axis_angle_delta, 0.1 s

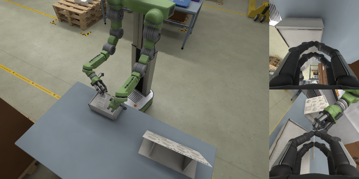R 559 127 1000, 15 94 -31, 60 16 78, 0, tips 19 -5 146, 18 8 146, -18 6 146, -18 -7 146. L 602 253 958, 10 -40 -91, 97 26 0, 0, tips 19 6 147, 18 -7 147, -18 -9 146, -18 4 147. Base. Camera 919 740 1959, -46 -38 -80, -66 75 2

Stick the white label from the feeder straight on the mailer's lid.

right position: 0.0 -0.1 -0.2; thumb: 0.0 0.3 -0.1; index: 0.0 -0.3 -0.2; middle: 0.0 -0.4 -0.2; ring: 0.0 0.4 -0.2
left position: 0.1 -0.2 0.0; rotation: 0.28 0.41 0.87 0.1; thumb: 0.0 -0.4 -0.2; index: 0.0 0.6 -0.3; middle: 0.0 0.4 -0.2; ring: 0.0 -0.5 -0.3
base: 0.0 0.0 0.0
